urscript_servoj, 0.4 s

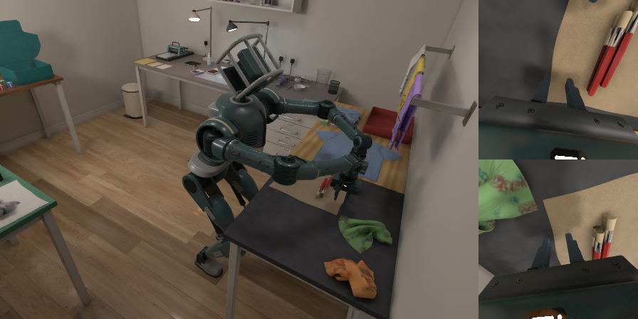R joints 92 8 -98 64 -80 77 145, 547 11 798, 1 15 -99, -100 0 -1, 30. L joints 90 32 -94 78 97 -81 -45, 547 148 798, 0 -14 -99, -100 0 0, 30. Torso joints 249. Base. Camera 576 -1010 1592, -39 73 -57, 86 50 6
servoj([1.6094, 0.1472, -1.7108, 1.1252, -1.4027, 1.3378, 2.5325]) # right
rq_move(186) # right
servoj([1.5690, 0.5606, -1.6333, 1.3543, 1.6852, -1.4097, -0.7923]) # left
rq_move(186) # left
set_torso([0.249])
set_base([0.000, 0.000, 0.0000])

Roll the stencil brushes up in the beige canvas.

servoj([1.6150, 0.0613, -1.7750, 1.0746, -1.4360, 1.4089, 2.5794]) # right
servoj([1.5778, 0.5085, -1.6910, 1.3674, 1.6048, -1.4510, -0.7194]) # left
